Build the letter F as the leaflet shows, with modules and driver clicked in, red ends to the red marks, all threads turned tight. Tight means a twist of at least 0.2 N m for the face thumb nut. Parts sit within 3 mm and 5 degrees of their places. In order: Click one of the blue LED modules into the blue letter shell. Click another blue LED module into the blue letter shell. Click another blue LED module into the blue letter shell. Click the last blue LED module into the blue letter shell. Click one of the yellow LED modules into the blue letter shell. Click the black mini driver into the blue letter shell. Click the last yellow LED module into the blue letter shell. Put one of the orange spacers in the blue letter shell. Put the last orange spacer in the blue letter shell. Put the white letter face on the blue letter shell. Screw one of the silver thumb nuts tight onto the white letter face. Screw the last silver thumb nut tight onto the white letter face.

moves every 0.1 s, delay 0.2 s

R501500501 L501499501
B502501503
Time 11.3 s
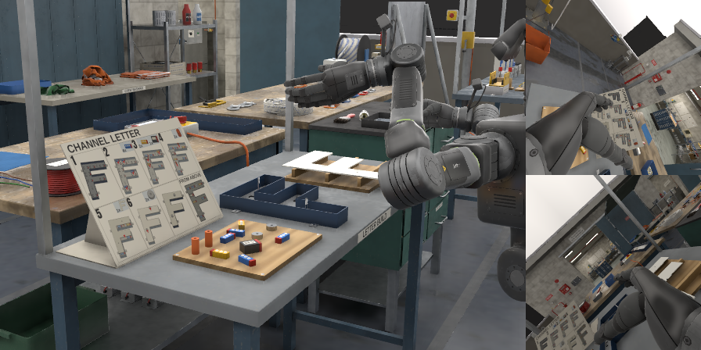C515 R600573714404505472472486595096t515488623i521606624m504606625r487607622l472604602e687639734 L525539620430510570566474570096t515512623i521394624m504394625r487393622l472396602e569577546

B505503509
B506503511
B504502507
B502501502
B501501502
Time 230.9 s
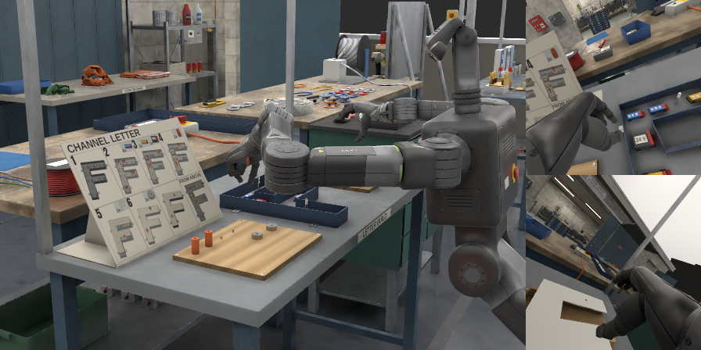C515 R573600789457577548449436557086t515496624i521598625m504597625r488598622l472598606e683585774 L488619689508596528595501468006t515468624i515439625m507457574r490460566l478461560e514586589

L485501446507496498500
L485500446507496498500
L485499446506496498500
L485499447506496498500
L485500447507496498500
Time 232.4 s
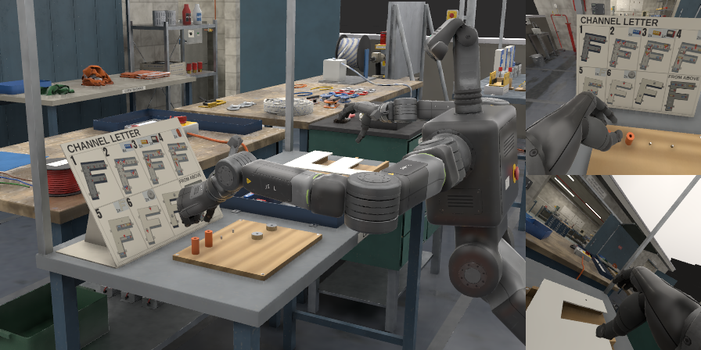C515 R573600789457576548449436557086t515496624i521598625m504597625r488598622l472598606e683585774 L464619608505578562600501490006t515468624i515439625m507457574r490460566l478461560e551584532

L496511487
L499507496
hold
L501500501
hold
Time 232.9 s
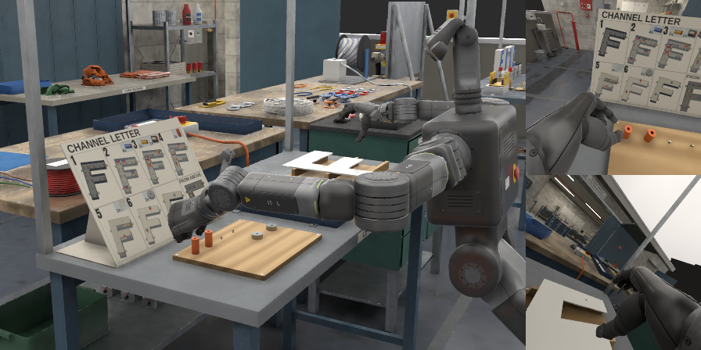C515 R573600789457577548449436557086t515496624i521598625m504597625r488598622l472598606e683585774 L462623601505577564600500492006t515468624i515439625m507457574r490460566l478461560e553583531

hold
hold
L500499501
L500499503
L500499503
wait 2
L501502504t500503500i499496500
L501505508t500507500i499492500
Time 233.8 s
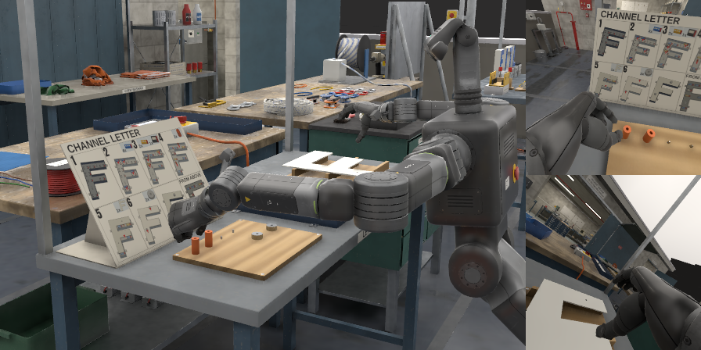C515 R573600789457577548449436557086t515496624i521598625m504597625r488598622l472598606e683585774 L462623602505577564600500492006t515468624i515439625m507457574r490460566l478461560e552584531

L502509512i500493500
L501511513501499500500
L501512513
L501511511
L501509508
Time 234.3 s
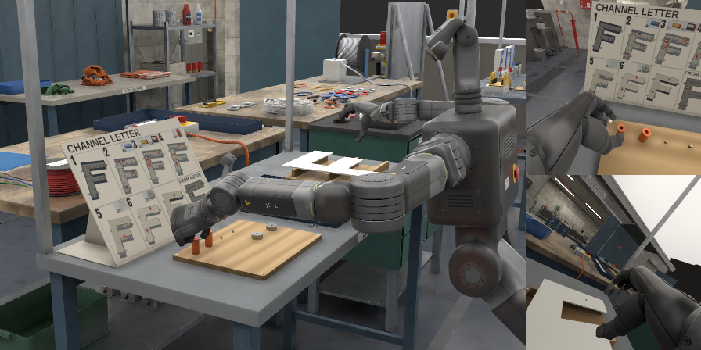C515 R573600789458577548449436557086t515496624i521598625m504597625r488598622l472598606e683585774 L462628607505576565600500493016t515475624i515431625m507457574r490460566l478461560e551585532

L501507505
hold
hold
L500499500
hold
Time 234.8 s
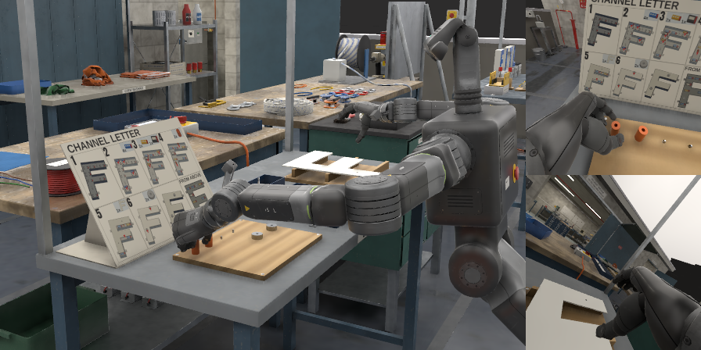C515 R573600789457577548449436557086t515496624i521598625m504597625r488598622l472598606e683585774 L462631609504576565600500493017t515475624i515431625m507457574r490460566l478461560e550586533

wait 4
L500499500
hold
hold
hold
Lt500494500i499504500
hold
Lt500494500i500504500
Lt500495500i500505500
Lt500495500
Lt500495500i500505500
Lt500498499i500501499
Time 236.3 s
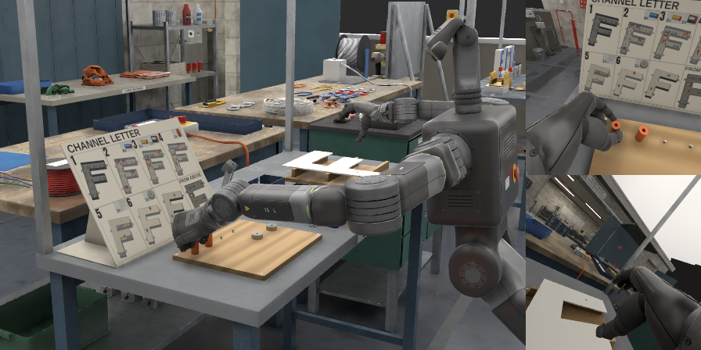C515 R573600789457577548449436557086t515496624i521598625m504597625r488598622l472598606e683585774 L462631609504576565600500493007t515468625i515436625m507457574r490460566l478461560e549586533

Lt501494498i501506498m500500499r500500499l500500499
Lt501490497i502510497m500500497r500500497l501500497
Lt501488496i502511497
Lm500500497r500500497l501499497
Lm500500497r500500497
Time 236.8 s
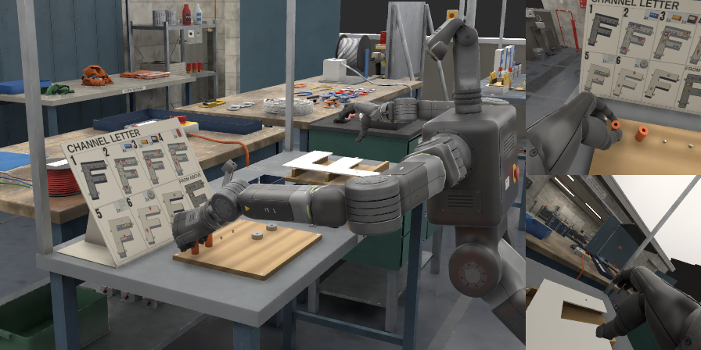C515 R573600789457577548449436557086t515496624i521598625m504597625r488598622l472598606e683585774 L462631609504576565600500493004t515467624i516439625m507457572r490460564l479461558e549586533

L500497500m500500497r500500497l500500498
L500493500m500500497r500500497l500500498
L500485500
L501474500m500500497r500499497l500499498
L503466507
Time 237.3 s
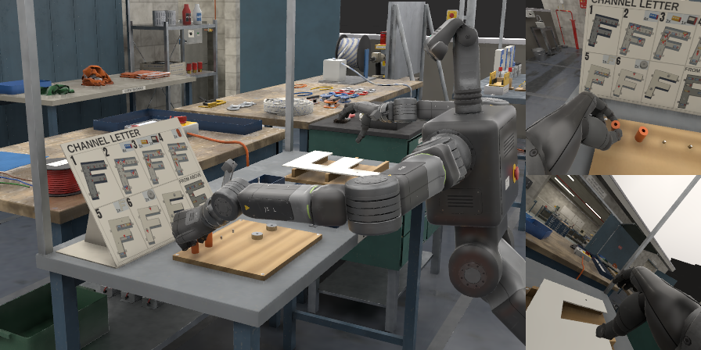C515 R573600789457577548449436557086t515496624i521598625m504597625r488598622l472598606e683585774 L462629609504576565600500493004t515466624i516438625m507456568r490460560l479460554e550585533

L507465521499501500500i501511497m500500497l500499498
L510472536500502500500r499499499
L512486546500502500500
L514496552500502500500m500499499r499499499l500499499e480503515
L515499553500502500500
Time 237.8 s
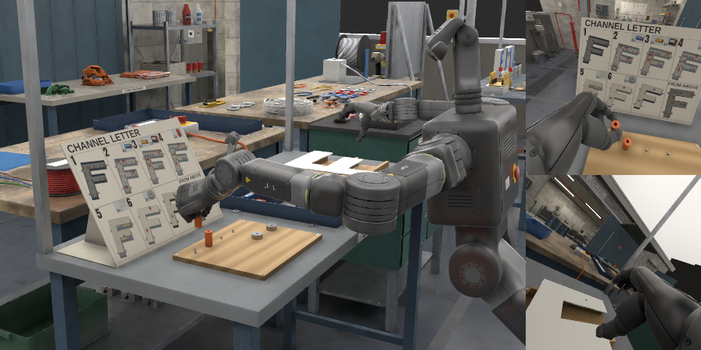C515 R573600789457576548449436557086t515496624i521598625m504597625r488598622l472598606e683585774 L465615619505576565600500492004t515466624i515438625m507456564r490458557l478459551e546586536

L515498552500503500500
L516500553
L515499553500502500500
L515499553500502500500e475504530
L515499552500502500500e476503531
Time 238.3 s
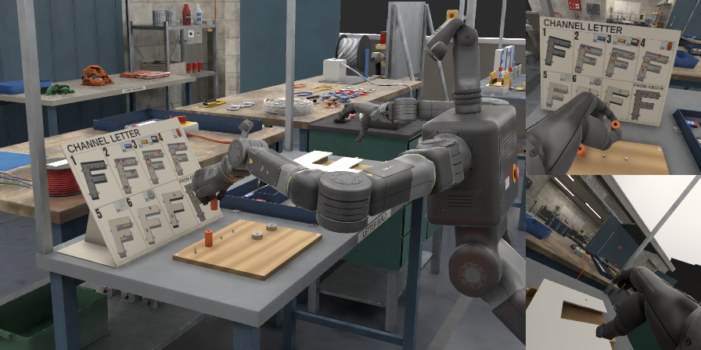C515 R573600789458577548449436557086t515496624i521598625m504597625r488598622l472598606e683585774 L473614646508576564599500488004t515466624i515438625m507455563r490458556l478458551e534589547

L516499552500502500500e476504536
L516499553500502500500e477505538
L515499552501502501500e479504541
L515500551500502501500
L515498552500502500500
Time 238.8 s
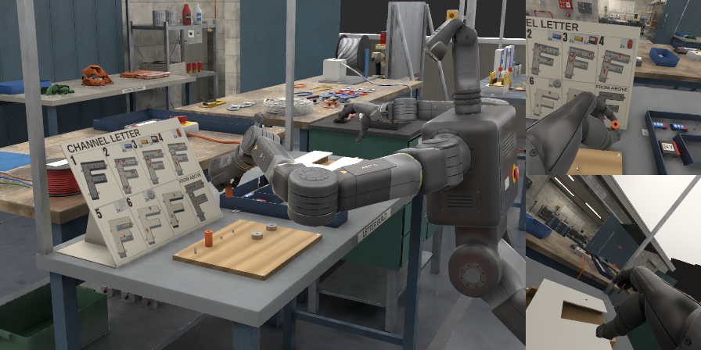C515 R573600789458577548449436557086t515496624i521598625m504597625r488598622l472598606e683585774 L480614671510577564599500484004t515466624i515438625m507455563r490458556l478458551e524590562

L515498552500502500500
L515498552501502500500e489501548
L515499551501502500500e492499547
L515499550500502500500
L516499551500502500500
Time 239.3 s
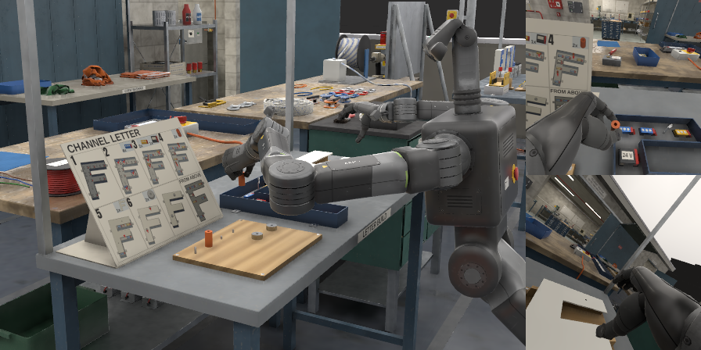C515 R573600789458577548449436558086t515496624i521598625m504597625r488598622l472598606e683585774 L487614699513577563598500480004t515466624i515438625m507455563r490458556l478458551e515592586

L515497551500502501500
L515499548501502501500e503498547
L514501544501502500500e505496543
L510504533e506500533
L506508521
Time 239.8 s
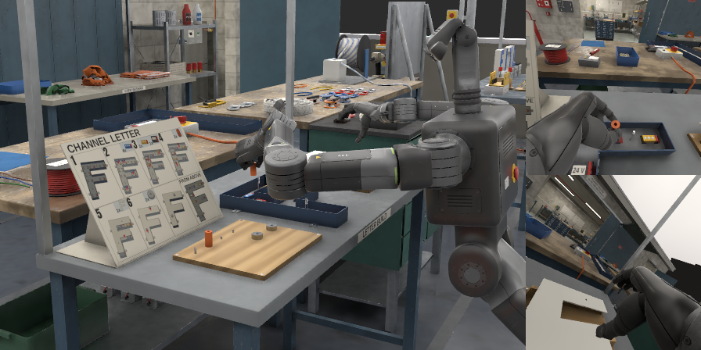C515 R573600790458577548449436558086t515496624i521598625m504597625r488598622l472598606e683585774 L495614726515577563597500476004t515466624i515438625m507455563r490458556l478458551e515592611

L503509509
L501505501500500501500
hold
hold
hold
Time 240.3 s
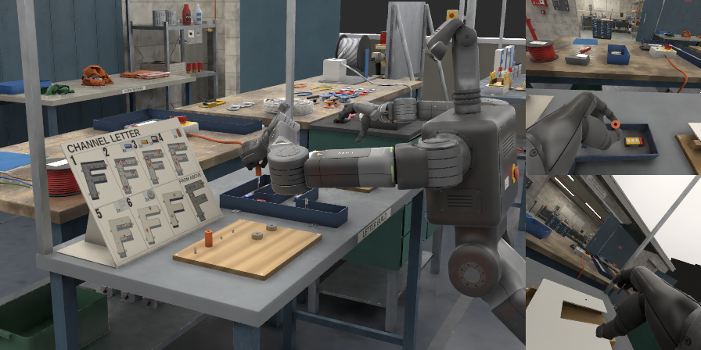C515 R573600789458577548449436558086t515496624i521598625m504597625r488598622l472598606e683585774 L498618737516577562597501475004t515466624i515438625m507455563r490458556l478458551e517593621

hold
hold
hold
L501498498
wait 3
L501500499
L502502499
L502504499
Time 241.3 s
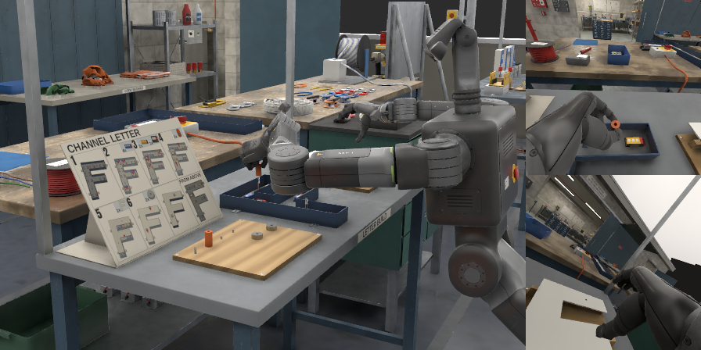C515 R573600789458577548449436558086t515496624i521598625m504597625r488598622l472598606e683585774 L498618736515577562597501475004t515466624i515438625m507455563r490458556l478458551e517593621

L501504499t501490497i502512496r500499500
L500505499
L500506498
L500506498
L500505498500500500500
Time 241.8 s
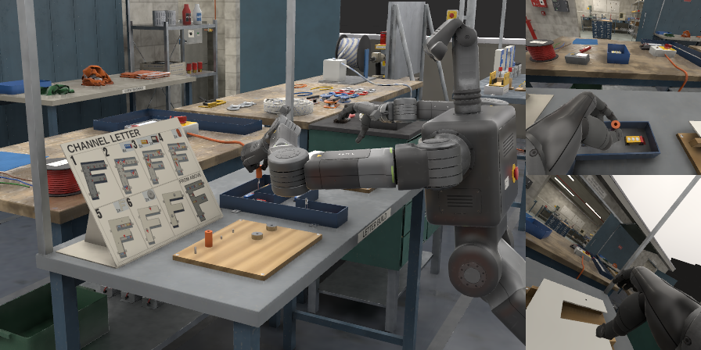C515 R573600789457577548449436558086t515496624i521598625m504597625r488598622l472598606e683585774 L499620737515576563597501475004t516466624i516439625m507455563r490457556l478458551e517594621

hold
hold
hold
L500497499
L500491499
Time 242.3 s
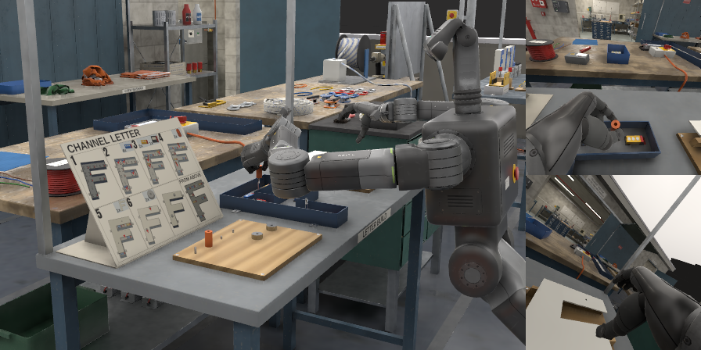C515 R573600789457577548449436558086t515496624i521598625m504597625r488598622l472598606e683585774 L499620737515576563597501475004t517466624i516440625m507455563r490457556l478458551e517595621

L501491499
L501494498t499493498i501507498
Lt499496499i500504499m500500501r500500501l500501501
Lm500500502r500501502l501501502
Lt501495499l501501502
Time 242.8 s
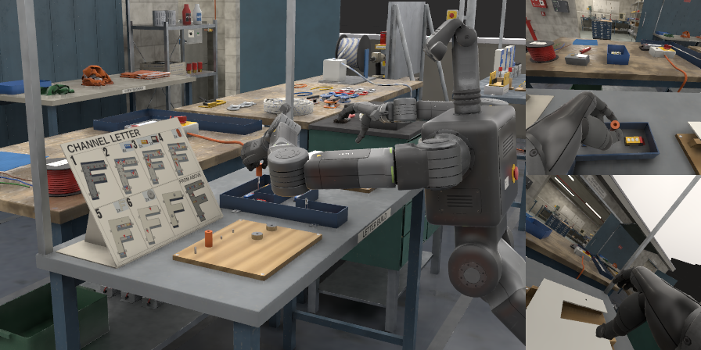C515 R573600790458577548449436558086t515496624i521598625m504597625r488598622l472598606e683585774 L499618736515576563597501475004t515466624i516439625m507455563r490457556l478458551e517594621

Lm500500502r500501502l501501502
hold
L501499500
L501500501500500499500
L501501501
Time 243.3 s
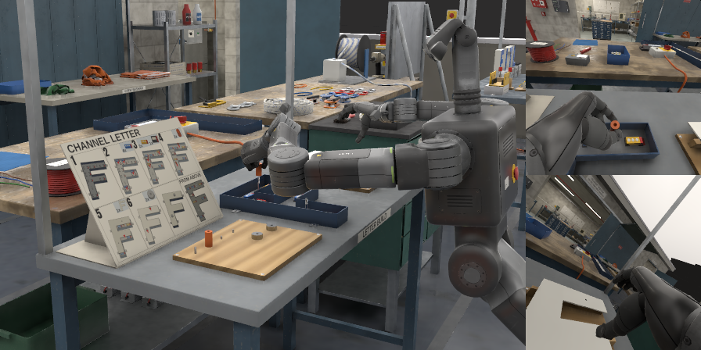C515 R573600790457577548449436558086t515496624i521598625m504597625r488598622l472598606e683585774 L499618736515576563597501475005t515467624i515439625m507456566r490459559l479460553e517594621

L500503499
L500505498
L500507498
L500505499
hold
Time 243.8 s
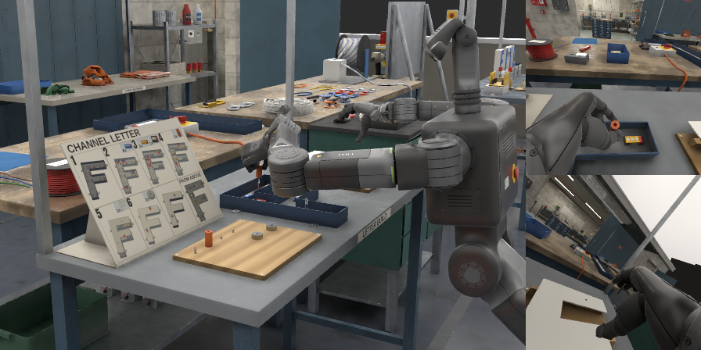C515 R573600790458577548449436558086t515496624i521598625m504597625r488598622l472598606e683585774 L499620737516576563597500475005t515467624i515439625m507456566r490459559l479460554e517595622

hold
hold
L501507498
L501516498e501505500
L500521499
L500519499
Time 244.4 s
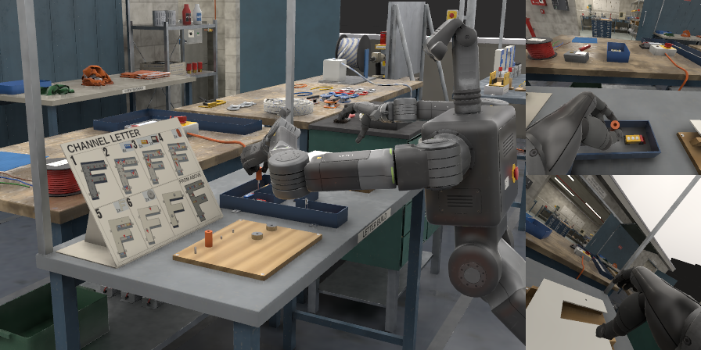C515 R573600789457577548449436557086t515496624i521598625m504597625r488598622l472598606e683585774 L499624737516576563597500475005t515467624i515439625m507456566r490459559l479460554e517597621

L501517499
L500512499
L500508499
hold
L501500498
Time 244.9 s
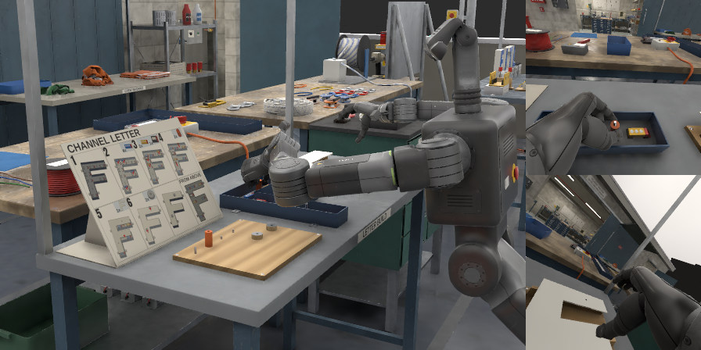C515 R573600789457577548449436558086t515496624i521598625m504597625r488598622l472598606e683585774 L499633737516576563597500475005t515467624i515439625m507456566r490459559l479460554e518601621

hold
hold
L500498499
hold
Lt501498499i500502499
Lt500499500i500499500
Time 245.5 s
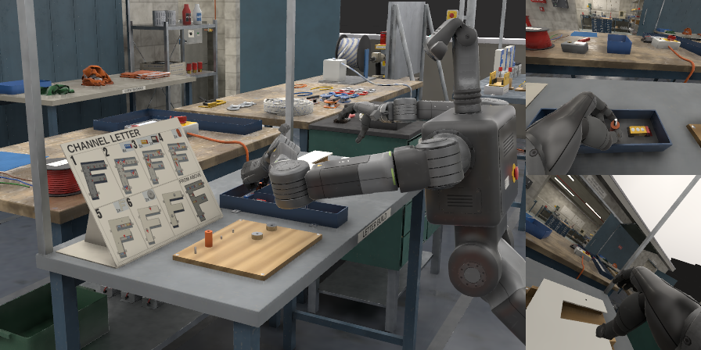C515 R573600789457577548449436558086t515496624i521598625m504597625r488598622l472598606e683585774 L499633737516576563597500475005t515467624i515439625m507456566r490459559l479460554e518601621

L500497499t500501500
Lt500502500i500499500
Lt500503500i500498500
hold
Lt500503500m500500502r500500502l500500502
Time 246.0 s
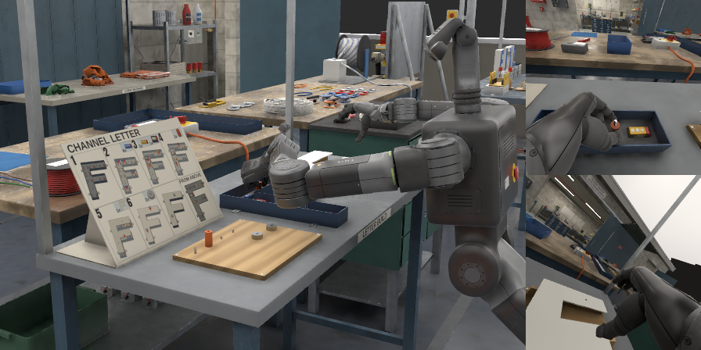C515 R573600790457577548449436558086t515496624i521598625m504597625r488598622l472598606e683585774 L499633737516576563597500475008t515469624i515436625m507455566r490459559l479460554e518601621

Lm500502504r500501504l500502503
L501494499m499501504r500501505l501502503
L501487499m499501504r500501503l501501503
L500475495r500500502
L498463488m500500502r500500502e494479492
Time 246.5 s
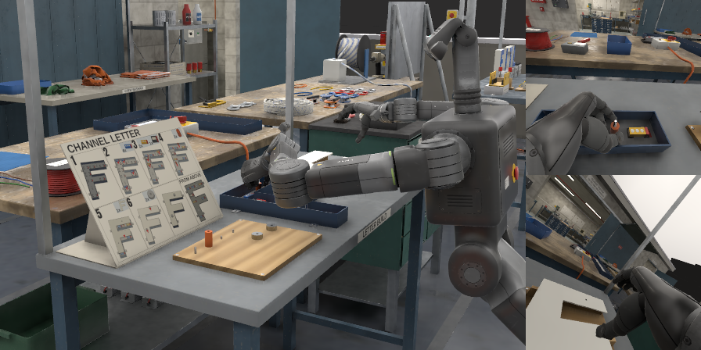C515 R573600789458577548449436558086t515496624i521598625m504597625r488598622l472598606e683585774 L499632737516576563597500475011t515472624i515435625m506457570r490460564l479462557e518601621

L494464475500499500500m500500502l500500501
L491478460
L488493449499498500500m500499502l500499501
L487498446500498500500e496499451
L488499445500498500500e499498449
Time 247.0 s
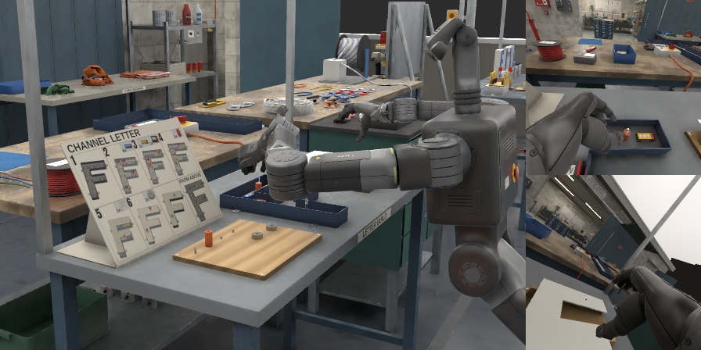C515 R573600789457577548449436557086t515496624i521598625m504597625r488598622l472598606e683585774 L495618722514577563597501477011t515472624i515435625m506457573r490460566l479461559e515594608

L488499446500498500500e503499450
L488499446500498500500e507499450
L488500446500498499500e510499450
L487499446500498499500e512497451
L487500446500498500500e515496452
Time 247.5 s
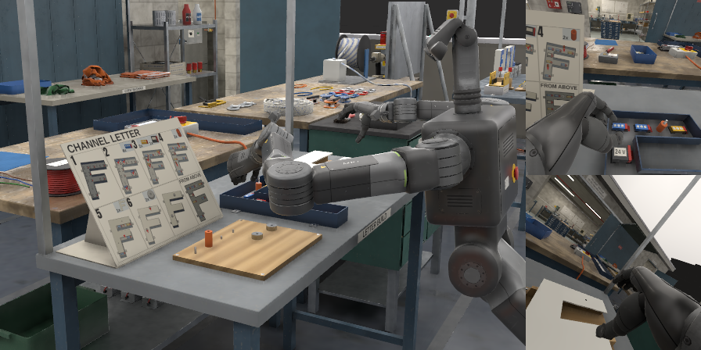C515 R573600789457576548449436557086t515496624i521598625m504597625r488598622l472598606e683585773 L488618695512576563598501481011t515472624i515435625m506456574r490460566l479461560e517593581

L487499446500498500500e518495453
L488499446500498500500e521494456
L487499445500498500500
L488499447500498500500
L487500446
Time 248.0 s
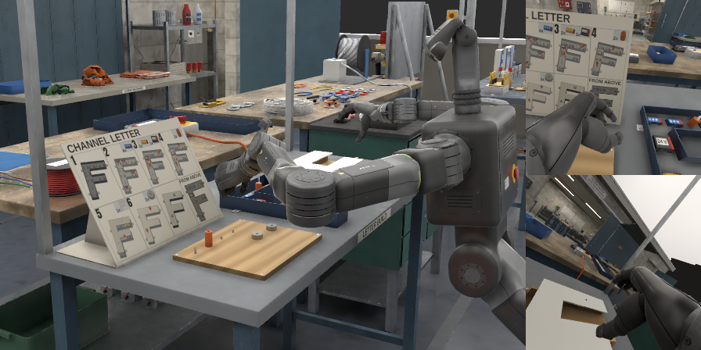C515 R573600789457576548449436557086t515496624i521598625m504597625r488598622l472598606e683585774 L482618667509576564599501485011t515472624i515435625m506456574r490460566l479461560e526591557

L488499447500498500500
L487499447500498500500
L487500447500498500500
L487499447500498500500
L488499447500498500500
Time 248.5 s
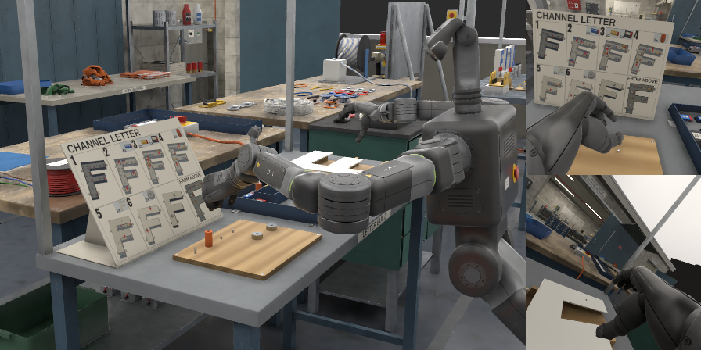C515 R573600789457577548449436557086t515496624i521598625m504597625r488598622l472598606e683585774 L475619642507576564599500488011t515472624i515435625m506456574r490460566l479461560e538588543

L489501450500498500500
L489503456500498500500
L492507467
L495510481
L498509492
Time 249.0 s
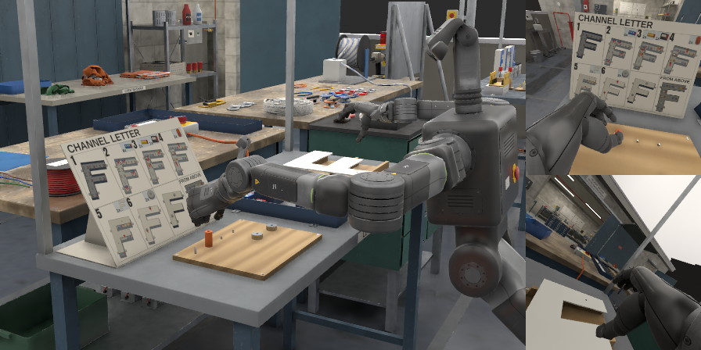C515 R573600789457576548449436557086t515496624i521598625m504597625r488598622l472598606e683585774 L469620615505576565600500492011t515472624i515435625m506456574r490460566l479461560e552584532

hold
L500500500
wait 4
L500500502
L500500503
hold
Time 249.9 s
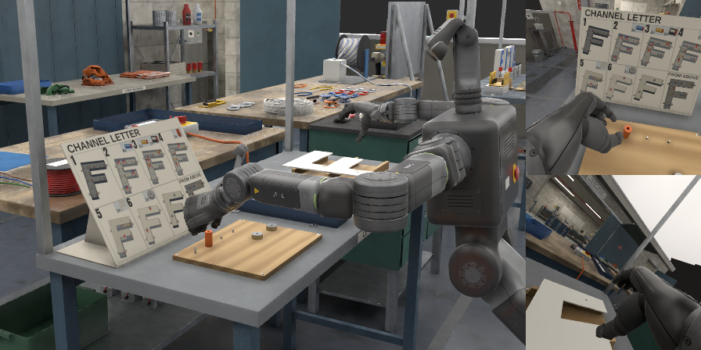C515 R573600789457577548449436557086t515496624i521598625m504597625r488598622l472598606e683585774 L468623613505576565600500492011t515472624i515435625m506456574r490460566l479461560e552584531

hold
hold
L501501503500499500500t500504500i499496500
L501504507
L501508511499500500500i500497500
L501511514499500500500
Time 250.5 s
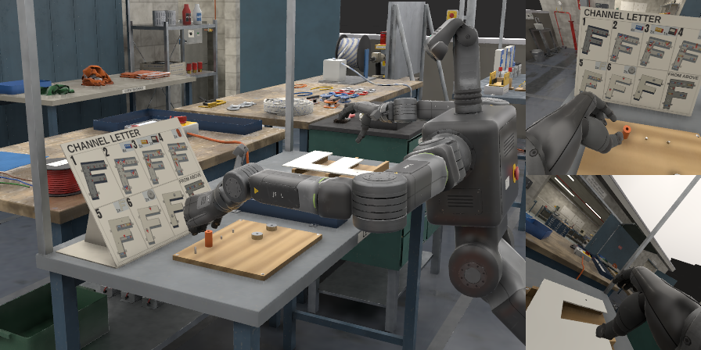C515 R573600789457577548449436557086t515496624i521598625m504597625r488598622l472598606e683585774 L468623614505576565600500493014t515474624i515433625m506456574r490460566l479461560e551584532

L502513513
L502512511
L501509507
L500507505
hold
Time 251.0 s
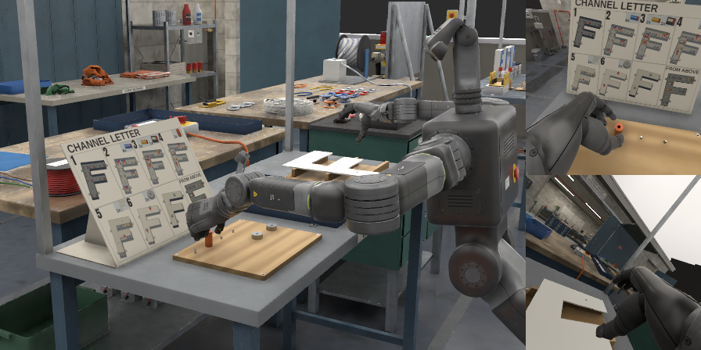C515 R573600789458577548449436557086t515496624i521598625m504597625r488598622l472598606e683585774 L469629620505577564600500493017t515476624i515431625m506456574r490460566l479461560e548586534

hold
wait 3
Lt501494500i500505500
hold
Lt500495500i500505500
Lt500496500i500505500
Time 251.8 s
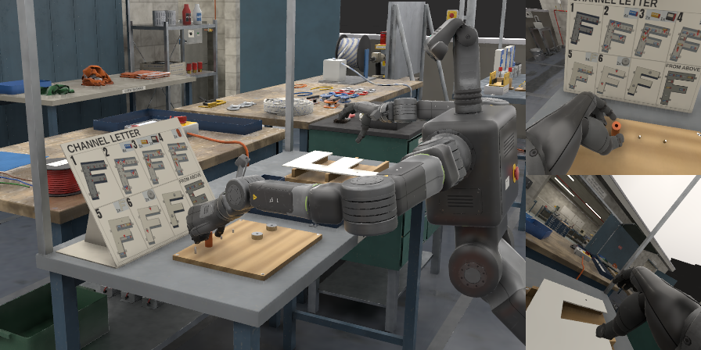C515 R573600789457577548449436557086t515496624i521598625m504597625r488598622l472598606e683585774 L469631621505577564600500493013t515473624i515433625m506456574r490460566l479461560e548586534

Lt500496500i500505500
Lt500496500i500505500
Lt500498499i500503499
Lt500494498i501507498m500500498r500500498l500500499
Lt501489496i502510496m500500497r500500497l501500497
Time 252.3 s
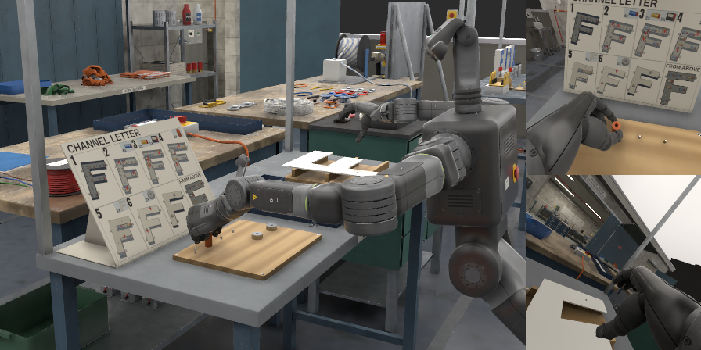C515 R573600789457577548449436557086t515496624i521598625m504597625r488598622l472598606e683585774 L469631621505577564600500493006t515468625i515439626m506456574r490460566l479461560e548586534

Lt501488496i502510496m500500497r500500497
Lt501488497i502511497m500500497r500500497l501499497
Lm500500497r500500497
L501497501m500500497r500500497l500500498
L501494500m500500497r500500497l500500498
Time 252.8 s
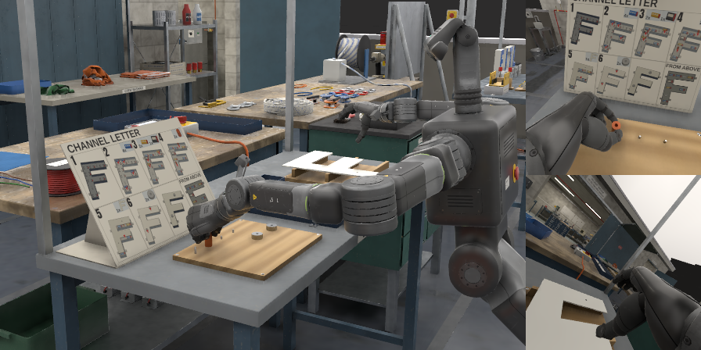C515 R573600789457577548449436557086t515496624i521598625m504597625r488598622l472598606e683585774 L469631621505577564600500493004t515467624i516440625m506456570r490460562l479460556e548586534

L500485500
L500474500i501511496m500500497r500499497l500499498
L506466506500501500500
L516464515500503500500m500500497l500499498
L525473526500506500500
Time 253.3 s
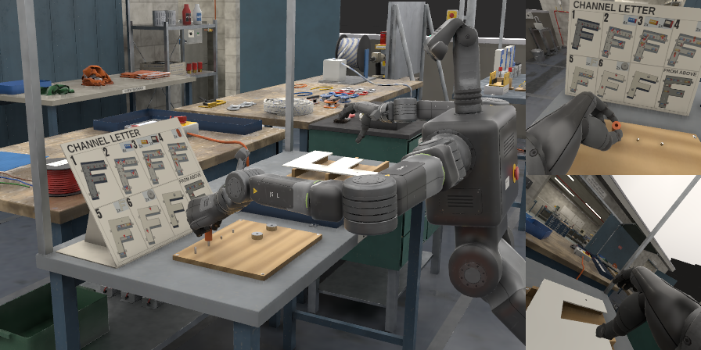C515 R573600789458577548449436557086t515496624i521598625m504597625r488598622l472598606e683585774 L469625621505577564600500493004t515467624i516440626m506456567r490460558l479460553e548586534

L533487534500508500500m500499498r500499499
R499502501498499498500 L537496539500509500500
R497507501495496494500 L538500539500509500500
R495511502492494490500 L538499539500509500500r499498499e487501510
R494512501490493488500 L538499539500509500500e486501511
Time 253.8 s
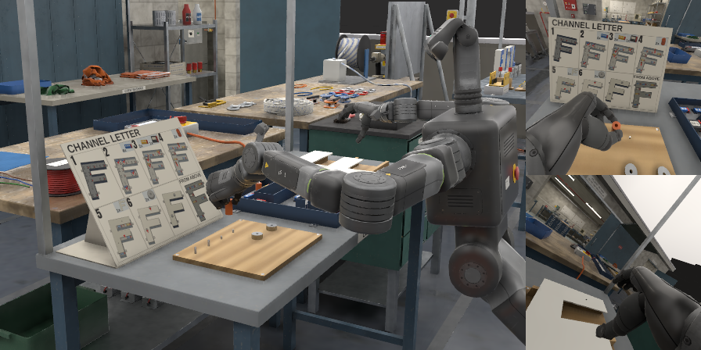C515 R573600789458577547449437558086t515496624i521598625m504597625r488598622l472598606e683585774 L482614634511577563598500483005t515467624i516440625m507455563r490458556l478459551e547585535

R494513502490492488500 L538499539500509500500e483502515
R494513502490492488500 L538500538500509499500
R494514501490493488500 L537499538501509499500
R493513501490493488500 L538499539501510500500
R493514501490492488500 L538500539500510500500
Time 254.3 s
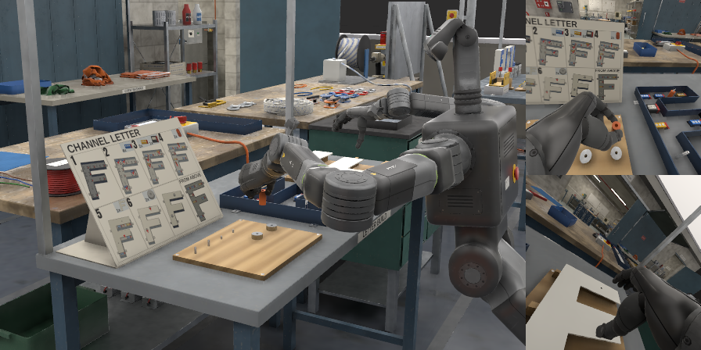C515 R570609790472592527429462559086t515496624i521598625m504597625r488598622l472598606e678587775 L505614657522577560594500466005t515467624i516440625m507455563r490457556l478458551e536587544

R493514501490492488500 L538500538500509500500e476504532
R494513501491493488500 L536500537500508500500
R494512501492494489500 L533501533501508500500
R495510501493494491500 L526505525501506500500
R497507500494495494500 L517509515500504500500
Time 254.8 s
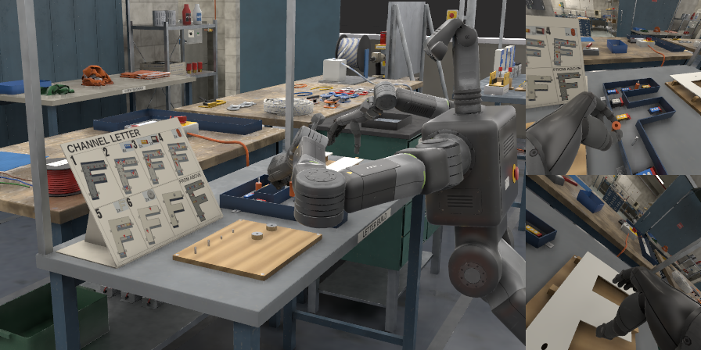C515 R567617790492599508416489553086t515496624i521598625m504597625r488598622l472598606e668590778 L524615677531577556587500451005t515467624i516440625m507455563r490457556l478458551e525591561

R498503499496497496500 L509508507500502500500
R500500498 L503504502
hold
hold
hold
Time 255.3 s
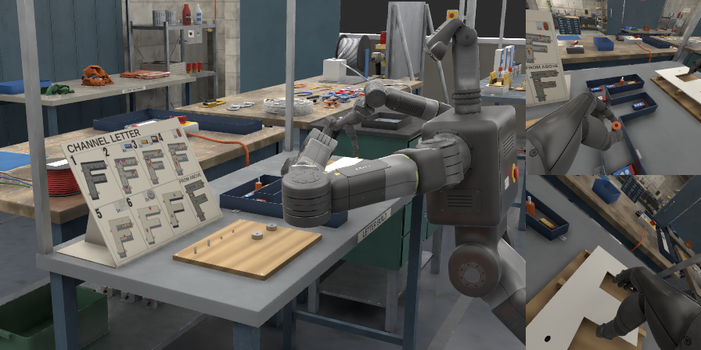C515 R566620789500600500412500548086t515496624i521598625m504597625r488598622l472598606e664591779 L530618683534577555584500446005t515467624i516440625m507455563r490457556l478458551e522593566

hold
hold
L501499498
L501499497
hold
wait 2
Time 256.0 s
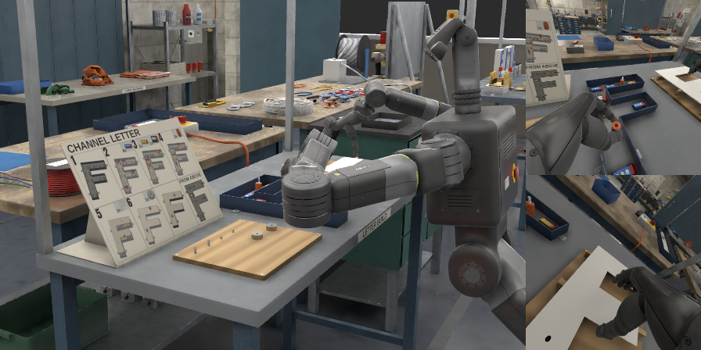C515 R566620790500600500412500548086t515496624i521598625m504597625r488598622l472598606e664591779 L530618683534576555584500446005t515467624i516440625m507455563r490457556l478458551e522593565

hold
L500500500
L500502500
L501504499
L501506499
L501506499
L500504499
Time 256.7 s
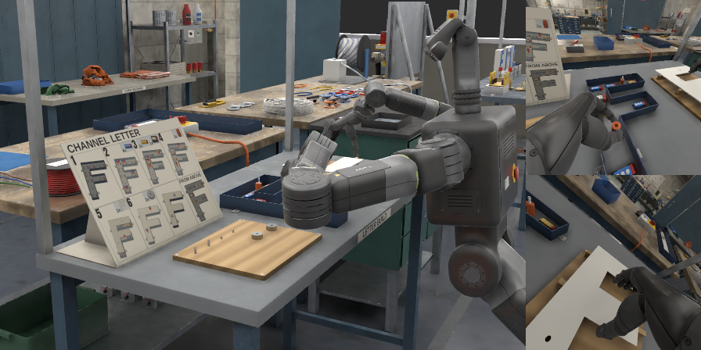C515 R566620790500600500412500548086t515496624i521598625m504597625r488598622l472598606e664591779 L530620683534576555584500446005t515467624i516440625m507455563r490457556l478458551e522594565

hold
hold
hold
R500507500500501500500 L501507499
R500515500 L501516499
R500519500 L501521499
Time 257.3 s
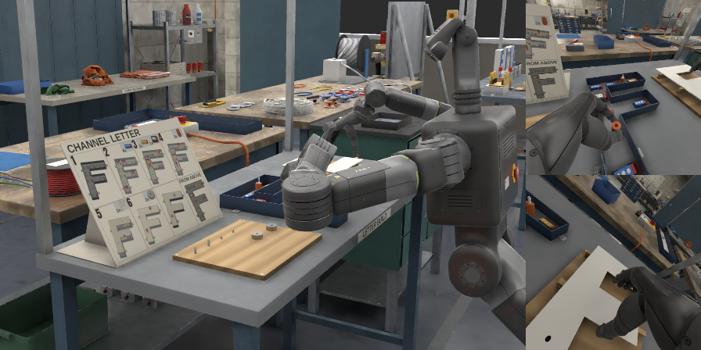C515 R566620790500600500412500548086t515496624i521598625m504597625r488598622l472598606e664591779 L530621683534576555584500446005t515467624i516440625m507455563r490457556l478458551e523595565

R501518499 L500520499e502507499
R501515499501500500500 L500516499
R501511499 L500512499
R500507499 L501507499
R500504499 L501504499
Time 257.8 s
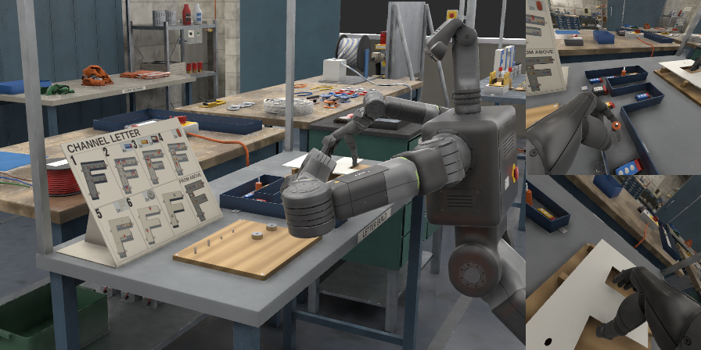C515 R566629790500600500413500549086t515496624i521598625m504597625r488598622l472598606e666593778 L530631683534576555584500446005t515467624i516440625m507455563r490457556l478458551e524599565

R500502499
R501500499
hold
hold
hold
